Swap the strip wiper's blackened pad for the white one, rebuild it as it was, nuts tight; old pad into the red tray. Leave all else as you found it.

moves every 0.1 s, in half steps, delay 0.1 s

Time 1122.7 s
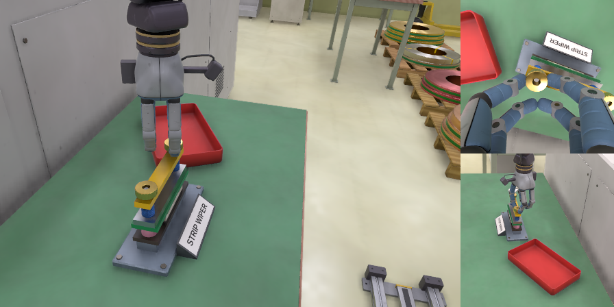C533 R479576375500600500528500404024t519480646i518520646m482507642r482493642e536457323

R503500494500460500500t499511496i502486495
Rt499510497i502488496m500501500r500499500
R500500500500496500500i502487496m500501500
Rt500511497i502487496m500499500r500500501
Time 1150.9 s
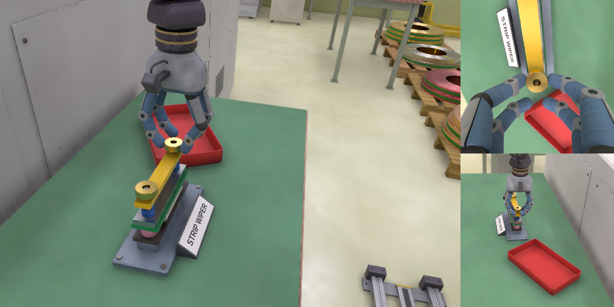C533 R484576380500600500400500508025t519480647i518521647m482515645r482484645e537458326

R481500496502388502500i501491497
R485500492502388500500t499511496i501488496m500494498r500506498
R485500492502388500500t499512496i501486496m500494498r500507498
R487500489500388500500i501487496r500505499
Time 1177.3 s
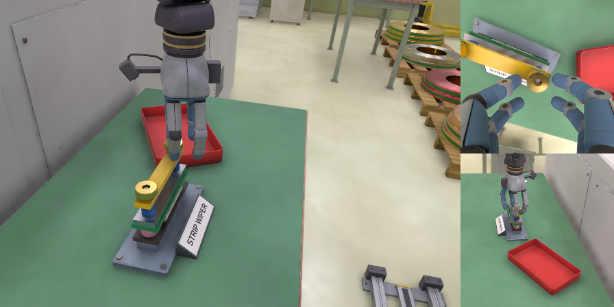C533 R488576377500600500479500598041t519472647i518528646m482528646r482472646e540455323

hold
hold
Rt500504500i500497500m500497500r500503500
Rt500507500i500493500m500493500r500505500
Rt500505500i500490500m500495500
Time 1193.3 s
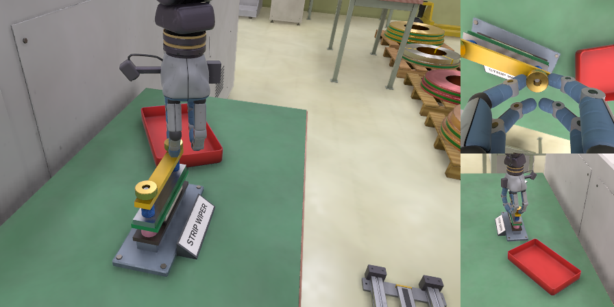C533 R488576377500600500477500597024t518481646i518521646m482507642r482493641e540455323

R498498504500468500500r500503500
R497500506500448500500t500511496i500483494m500499499r500501499
R495500509500428500500t500509497i500486496m500501501r500499501
R491500511500410500500t499506498i500489497m500504502r500496502
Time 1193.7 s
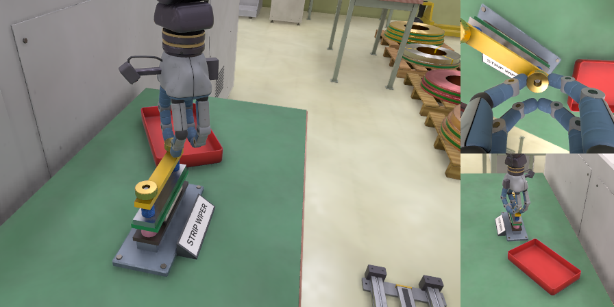C533 R487576378500600500453500588024t519481647i518521646m482507642r482493642e540456324

R489500513500398500500t499505498i500491497m500506502r500494502
R487500510502392500500t499504499i500493498m500506502r500494502
R487500508502392502500t499504499i500494499m500506502r500494502
R485500506502392502500t499506498i500493498m500502500r500498500
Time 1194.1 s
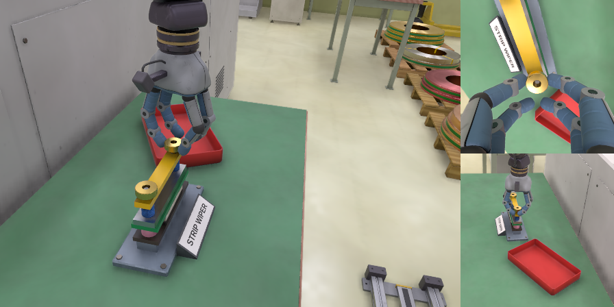C533 R485576380500600500404500528025t519480647i518521647m482513645r482487645e538457325

R484500502500392500500t500507497i501490497m500498499r500502499
R484498500502392500500i501491497m500498499r500502499
R483500496502392500500t500509497i501488496m500495498r500505498
R485500492502392500500t499511497i501486495m500494498r500506498
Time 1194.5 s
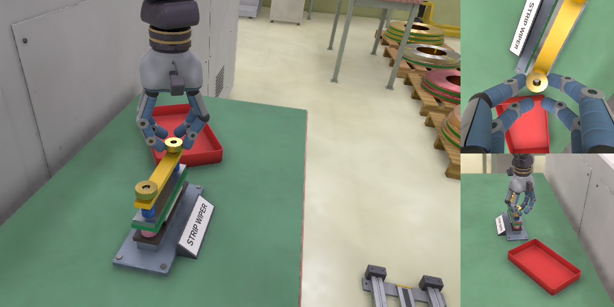C533 R482576380500600500411500455024t519480646i518520646m482512644r482488644e536458326

R485500492500392500500t499512496i501484494m500493497r500507497
R488500487500392500500t499511496i501486495m500497499r500503499
R492500485500392502500i501486495
R492498485502392502500t499510496i501488496m500501500r500499500
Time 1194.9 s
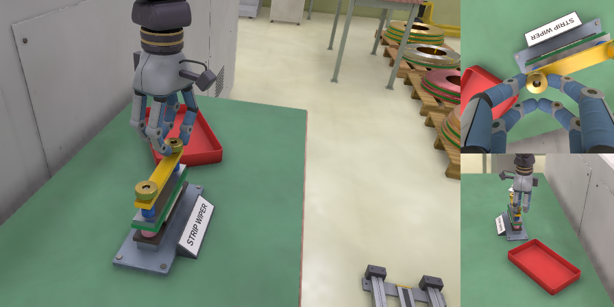C533 R480576378500600500457500410024t520480647i518520646m482507642r482493642e535458325

R498500482502394500500t499508497i501491497m500503501r500497501
R500500484502394500500i501490497
R498498484500402500500t499510497i501489497m500500501r500499501
R503498488500418500500t499512496i502486496m500496499r500504499
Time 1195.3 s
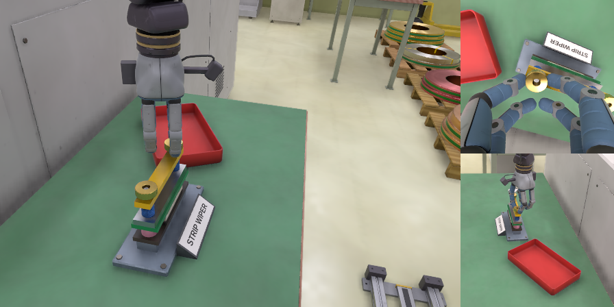C533 R479576374500600500536500407025t519479647i518520646m482510643r482490643e536457323

R503500492500446500500t499514495i502484494m500495498r500505498
R504500496500474500500t499512496i502485495
Rt499510496i502487496m500501500r500499500
Rt499509497i502490497m500503501r500498501
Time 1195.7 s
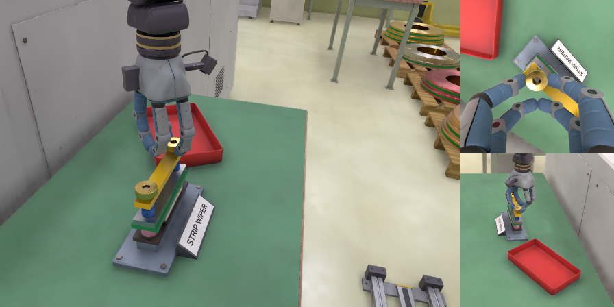C533 R480576373500600500558500419024t519480647i518520646m482507642r482493642e536457322

Rt499508497i502491497r500497501
R500500500500504500500t500504499i501495499m500501501r500499501
R498500500500508500500t500501500i500499500m500498499r500501499
R498500502500520500500t501500500i500501500m500499499r500501499
R496500504500534500500t500499500
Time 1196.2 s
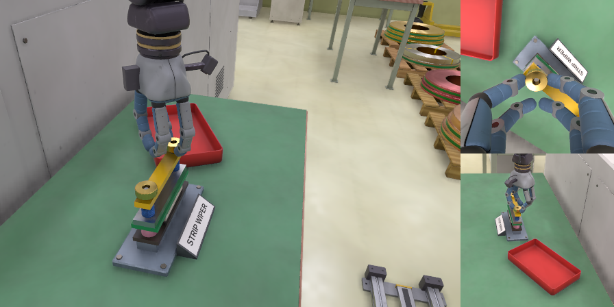C533 R479576373500600500555500416026t519478647i518520647m482508643r482491643e536457322

R497500508498560500500i500501500m500501500r500499500
R497500512498586500500t500499499m500502500r500498500
R500500516500606500500t500496500i500505500m500506501r500494501
R500500518500612500500t500492499i500508500m500515503r500485503
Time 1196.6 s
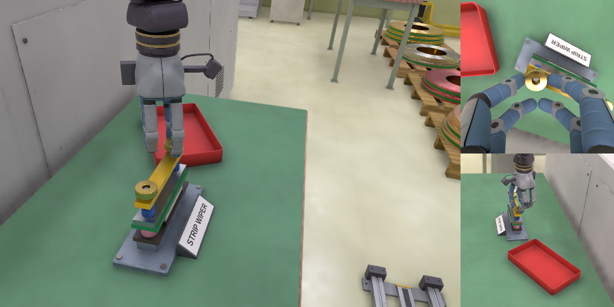C533 R479576375500600500510500401029t519477647i518522647m482509642r482491642e535458324

R504500518500614500500t500494500i500506500m500516504r500485504
R508502515498614500500t500498500m500513503r500487503
R512502513498614500500m500508502r500492502
R514500513498614500500
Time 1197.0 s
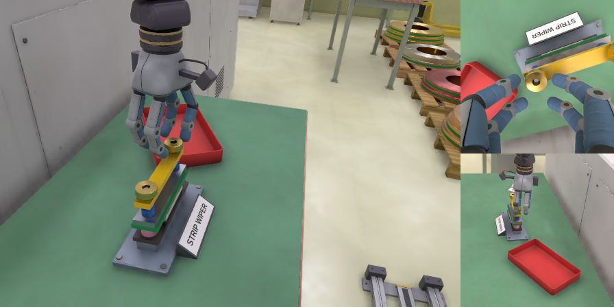C533 R480576379500600500436500423041t519471647i518528647m482524646r482476646e536458325

R515500508500614500500
R515500506500614498500
R516500502498614498500m500501500r500499500
R516500500498614500500
